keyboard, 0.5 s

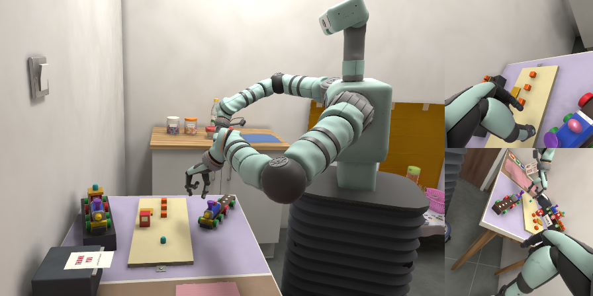R 7 404 1332, 1 100 2, -37 2 -93, 61, tips 13 -11 103, 13 89 104, 6 36 62. L -55 415 950, 1 100 0, 93 -1 -36, 17, tips 13 -18 105, 13 -60 106, 5 -36 62. Base. Camera 517, 1 27 96, 100 -5 0

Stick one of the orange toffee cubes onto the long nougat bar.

R> x1 L> a69 f20 w6 k1 q20 x1
